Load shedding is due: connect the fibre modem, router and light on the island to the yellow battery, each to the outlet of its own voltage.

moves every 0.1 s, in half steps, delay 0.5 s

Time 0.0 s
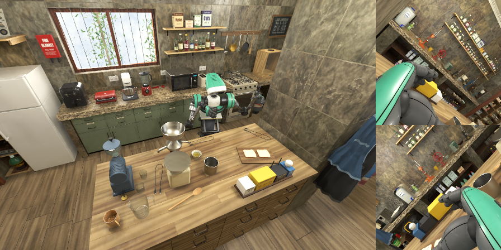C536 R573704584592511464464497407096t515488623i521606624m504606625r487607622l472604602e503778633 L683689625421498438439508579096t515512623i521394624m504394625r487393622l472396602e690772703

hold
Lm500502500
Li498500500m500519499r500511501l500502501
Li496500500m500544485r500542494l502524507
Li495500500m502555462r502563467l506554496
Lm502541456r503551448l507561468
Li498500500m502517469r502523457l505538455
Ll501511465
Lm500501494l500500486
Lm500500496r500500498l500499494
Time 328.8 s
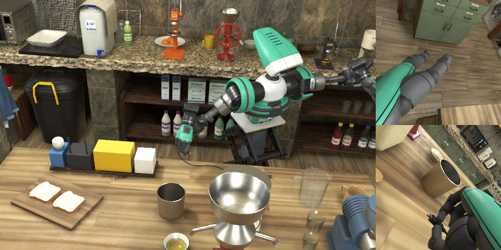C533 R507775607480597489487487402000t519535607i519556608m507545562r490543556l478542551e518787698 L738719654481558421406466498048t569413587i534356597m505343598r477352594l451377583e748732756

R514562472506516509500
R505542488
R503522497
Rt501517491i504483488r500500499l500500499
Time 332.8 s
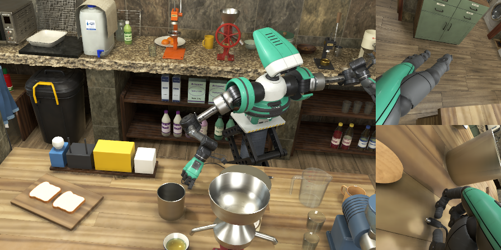C533 R514800592465593512464499407012t516528607i522565608m507544566r490542558l478541553e514778687 L738719654481558421406466498048t569413587i534356597m505343598r477352594l451377583e748732755

R597482534481486474500m500500501r500500502l500500501
R597484534481488474500
R599488533483488471500
R600490529486488470500e526530520
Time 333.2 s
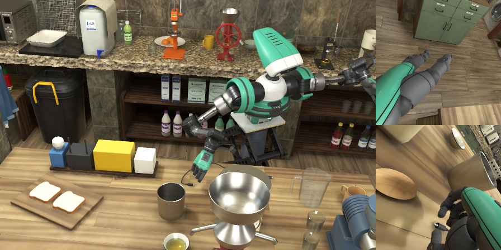C533 R531793595478597499472492404011t517529606i518565608m506544573r490540564l479539558e517784690 L739719654481558421406466498048t569413587i534356597m505343598r477352594l451377583e748732755

R600494523492488469500e522522505
R601496516499490469500
R602498512507492469500
R603502508511494470500
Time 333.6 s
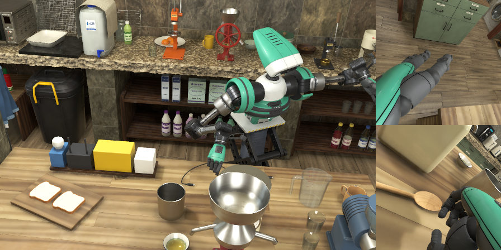C533 R555790602500598482480483404011t517529606i518565608m506544574r490540566l479539559e523792696 L738719654481558421406466498048t569413587i534356597m505343598r477352594l451377583e748732755

R604506505512496472500
R602512506510498475500
R601518508508502475500
R582526508507502480500
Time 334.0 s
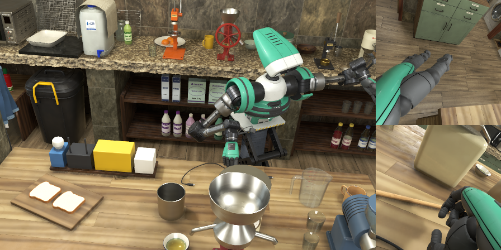C533 R578789605522596483482487402011t517529606i518565608m506544574r490540566l479539559e528796693 L738719654481558421406466498048t569413587i534356597m505343598r477352594l451377583e748732755

R548532504505502486500
R519528502
R504514501501500498500
R500504502
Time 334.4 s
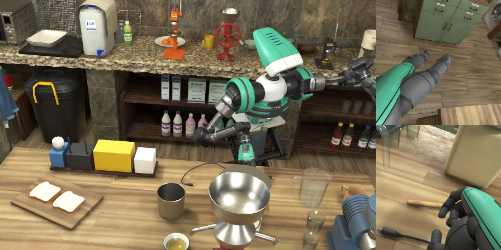C533 R597792606537592489481496402011t517529606i518565608m506544574r490540566l479539559e535799684 L738719654481558421406466498048t569413587i534356597m505343598r477352594l451377583e748732755

hold
hold
R509504502
R520510505500496500500
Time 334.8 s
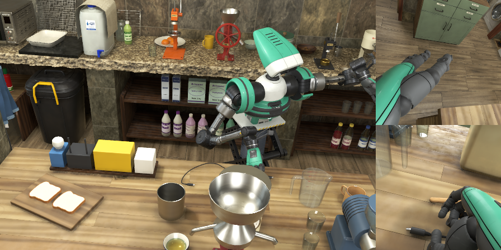C533 R604797607542590491480500402011t517529606i518565608m506544574r490540566l479539559e538801686 L738719654481558421406466498048t569413587i534356597m505343598r477352594l451377583e748732755

R528520505500488498500
R532528506498482499500
R522528505498484500500
R509524502500488500500
R502518500
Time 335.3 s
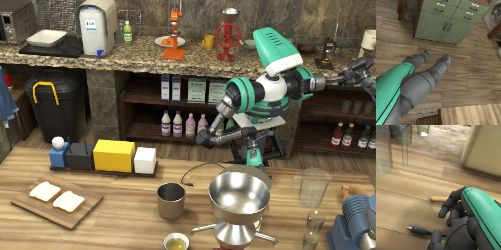C533 R606798608543590492481500402011t517529606i518565608m506544574r490540566l479539559e538801686 L738719654481558421406466498048t569413587i534356597m505343598r477352594l451377583e748732755

R500512500
R500506500
R500506500500500500500t500500501
hold
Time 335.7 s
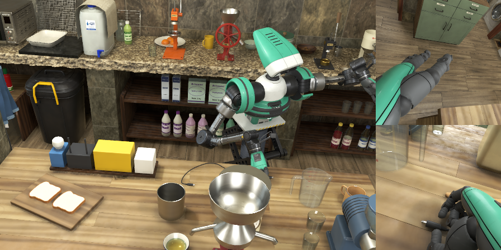C533 R611803608544590496492500400011t517529606i518565608m506544574r490540566l479539559e538802688 L739719654481558421406466498048t569413587i534356597m505343598r477352594l451377583e748732755

hold
R500504500t500504501i500495500
R500502500
hold
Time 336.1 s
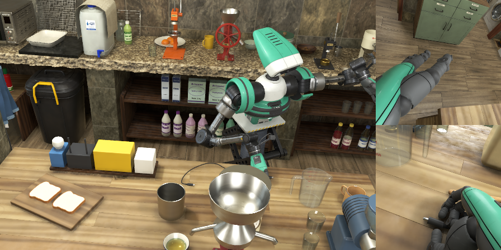C533 R611805609544590496493500400010t517529606i518565608m506544574r490540566l479539559e538802688 L738719654481558421406466498048t569413587i534356597m505343598r477352594l451377583e748732755

R500502498t500503500i501495500
Ri501495500
Ri500495500
Rt499501499i500497499
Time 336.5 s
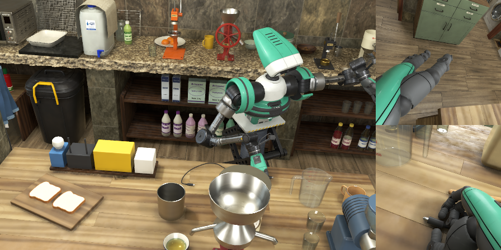C533 R611805609544590497493500400006t518532606i518562608m506544574r490540566l479539559e538802689 L738719654481558421406466498048t569413587i534356597m505343598r477352594l451377583e748732755

R500498500t501511495i502489494m500500498r500500497l500501498
R496480501500502500500t502519489i504483488m500500497l501500497e495494489
R491454498498508500500t502519489i504482488m500500497r500500497l501500497
R474428496498520500500t501515492i503486492m500500497r500500497l501501498
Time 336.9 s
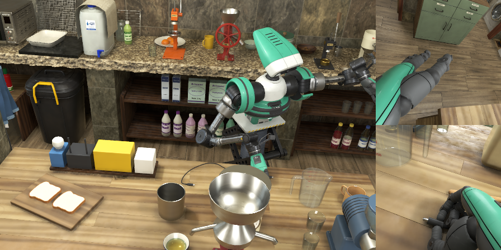C533 R611805609544590497493500400002t518534606i519557608m506544574r490540566l479539559e538802688 L739719654481558421406466498048t569413587i534356597m505343598r477352594l451377583e748732755

R455412495499530502500t501510495i502490495m500500497r500500497l501500498
R440410492499534504500t501511494i502489494m500500497r500500497l500500498
R432414490499536504500t501513492i503487492m500500497r500500497l500500498
R423422488499534506500t502516491i503485490m500500497l500500498
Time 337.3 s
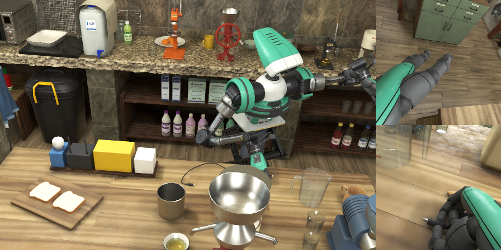C533 R610800608544590495491499400000t518535606i519556607m506544571r490540563l479539557e537801686 L738719654481558421406466498048t569413587i534356597m505343598r477352594l451377583e748732755

R415428490498534507500t502517490i503483489m500500497r500501497l500501498e471458460
R409436492496532509500t502519488i504482487m500500497l500501498e438438476
R403444493496530509500t502520487i504481486m500501498e422426494
R400452494496528509500t502519488i504482487m500501498r499501499l500501499e423428513
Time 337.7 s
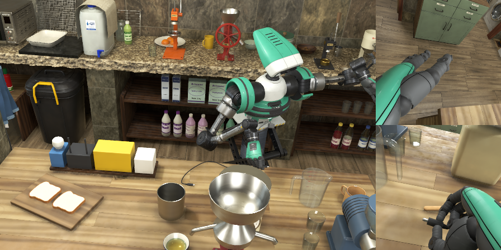C533 R596780606539590483465497406000t518535606i519556608m506544567r491540559l479540554e538798677 L738719654481558421406466498048t569413587i534356597m505343598r477352594l451377583e748732755

R398460494497528511500t502514492i503486491r499501498l500501499e432436525
R398464496495526514500t501510495i502490494m500501498e452456530
R398468496495524514500t501512493i502488492m500501499r500501499e474484529
R397474499493524514500t501514492i503486491r500502500e488502528
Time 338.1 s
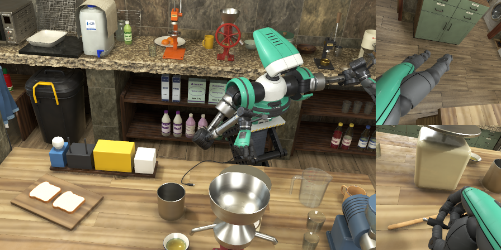C533 R579769604530592474447493415000t518535606i519556608m506544564r491541557l479541552e528787672 L739719654481558421406466498048t569413587i534356597m505343598r477352594l451377583e748732756

R393478500493526514500t502517490i502484489m500500501
R391480502494524516500t503519488i501483488
R392480504494524518500t504520487i504481487
R392482506494522518500
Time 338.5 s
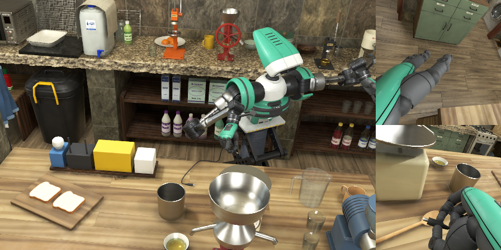C533 R558761603517593466434485427000t518535606i520556608m506545562r490542556l478542551e518778678 L738719654481558421406466498048t569413587i534356597m505343598r477352594l451377583e748732756

R393486508494522518500t503520487e496508534
R394490512494522518500
R393494516496524517500
R392500521499524513500
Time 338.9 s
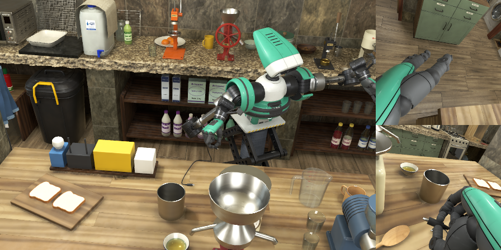C533 R535756603501592460424474440000t518536606i519556608m506545562r490543556l478542551e517781684 L738719654481558421406466498048t569413587i534356597m505343598r477352594l451377583e749732755

R393506526502524508500
R397514534503526503500e503510530
R401522541504528499500e503510528
R405530550504526493500e507514527
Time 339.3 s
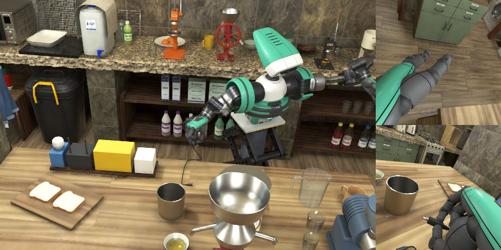C533 R509753606482589458419462455000t518536606i519555608m506545562r490543556l478542551e517783690 L738719654481558421406466498048t569413587i534356597m505343598r477352594l451377583e749732755

R411538555503526489500e513520528
R415544558501524487500e517524529
R420548561499522486500e520526530
R423552564496522484500e521526526
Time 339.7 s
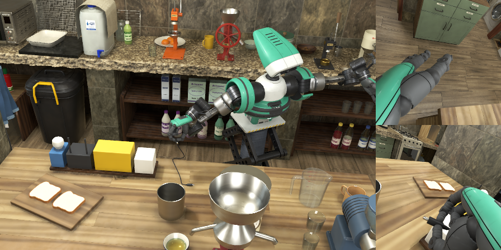C533 R490755613474589463413462468000t518536606i519555608m506545562r490543556l478542551e517785696 L738719654481558421406466498048t569413587i534356597m505343598r477352594l451377583e748732756

R424550566496520483500e520522522
R423552564493518479500e518518516
R423554562493516479500e515512511
R424558558493516479500e510510508
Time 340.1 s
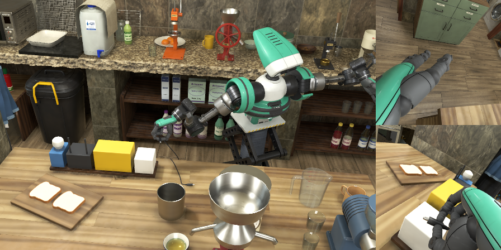C533 R472764625477592468406471483000t518536606i519555608m506545562r490543556l478542551e521790702 L738719654481558421406466498048t569413587i534356597m505343598r477352594l451377583e749732755

R425562554490514478500e505506503
R427570547490512478500
R433574539493512479500
R451562528494508483500
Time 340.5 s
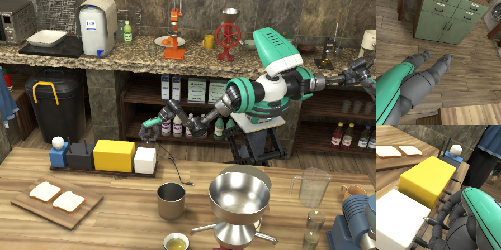C533 R454777640488593466401487498000t518536606i519555608m506545562r490543556l478542551e525794705 L738719654481558421406466498048t569413587i534356597m505343598r477352594l451377583e748732755

R469544516497506488500
R487522505
Rt502516491i504485490
Rt501512494i502488493m500500499r500500499l500501499
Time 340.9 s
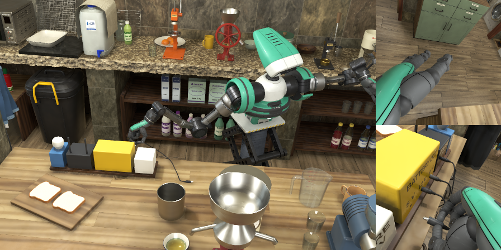C533 R441790649499592461400502506000t518536606i519555608m506545562r490543556l478542551e525795705 L738719654481558421406466498048t569413587i534356597m505343598r477352594l451377583e749732755

R500498500t501509496i502491495
Rt501509495
Ri500491494l500499500
R500500500
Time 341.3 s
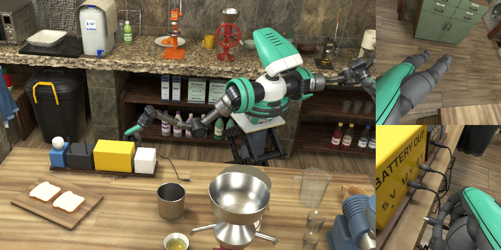C533 R438796651503591459401507509000t518536606i519555608m506545562r490543556l478542551e525794704 L738719654481558421406466498048t569413587i534356597m505343598r477352594l451377583e749732755

R500500498
R499496488
R500492475504502499500
R500490459514506499500
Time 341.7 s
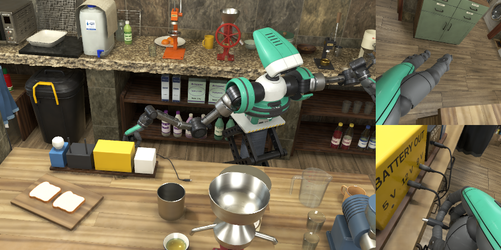C533 R437795651503591459401507509000t518535606i520555608m506545562r490543555l478542550e525794705 L738719654481558421406466498048t569413587i534356597m505343598r477352594l451377583e749732755

R498488449520510499500
R497490455520510499500
R499494469515506501500
R500496482508504500500
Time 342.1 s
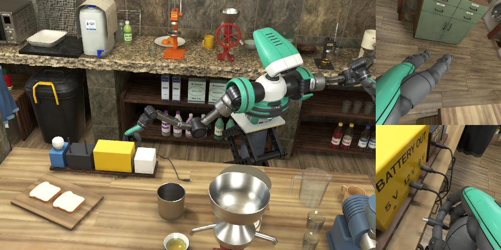C533 R437795649503592460401507509000t518535606i519555608m506545562r490543555l478542550e524793703 L738719654481558421406466498048t569413587i534356597m505343598r477352594l451377583e749732755

R499498488
R500498492
R500500492
R501500494
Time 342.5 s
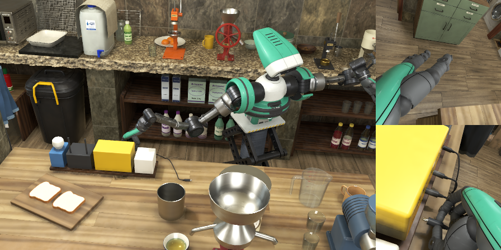C533 R437793640501596472402506516000t518535606i519555608m506545562r490543555l478542550e519787697 L738719654481558421406466498048t569413587i534356597m505343598r477352594l451377583e749732755

R501500494
Rt502511494i501490494m500500501r500500501l501500501
R499500496t503513493i502488493
Rt503515492i503487492
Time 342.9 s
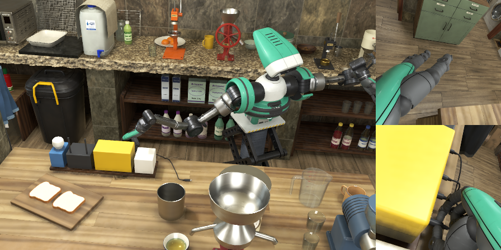C533 R437793638501596474402506517001t518535606i519555608m506545562r490543555l478542550e518786696 L738719654481558421406466498048t569413587i534356597m505343598r477352594l451377583e749732755

Rt503517490i503485490
Rt504520488i504483488
Rt504521487i504482487
R499500496
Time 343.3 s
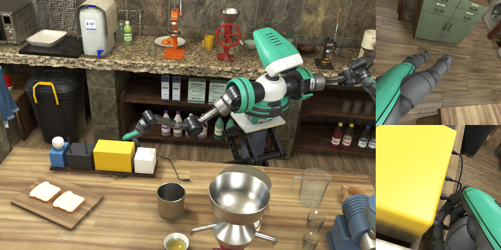C533 R437793638501596474402506517001t517535606i519555608m506545562r490543556l478542551e518786696 L738719654481558421406466498048t569413587i534356597m505343598r477352594l451377583e749732755

R500500492
R500500490
R499500488
R499500486
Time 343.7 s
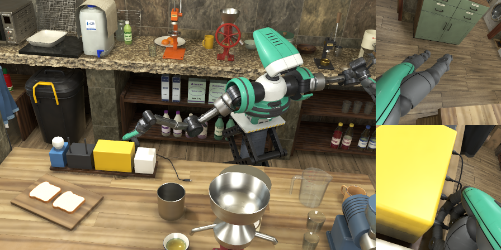C533 R437793638501596473402506517000t517535606i519555608m506545562r490543556l478542551e518786696 L739719654481558421406466498048t569413587i534356597m505343598r477352594l451377583e749732755

R499500486
R498498484
hold
hold
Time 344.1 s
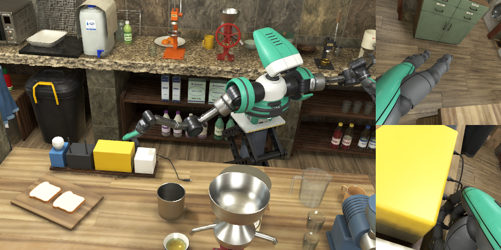C533 R437793637501596474402506517000t517535606i519556608m506545562r490543556l478542551e518786695 L738719654481558420406466498048t569413587i534356597m505343598r477352594l451377583e749732755

hold
R501498496
R500498500
R501498504
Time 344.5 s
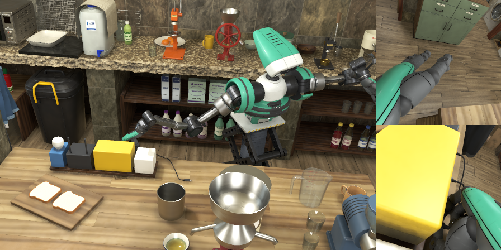C533 R437793636501596474402506518000t516536606i519556608m506545562r490543556l478542551e518785694 L738719654481558421406466498048t569413587i534356597m505343598r477352594l451377583e749732755

R501498506
hold
Rt504519488i504483488
Rt503517490i503485490
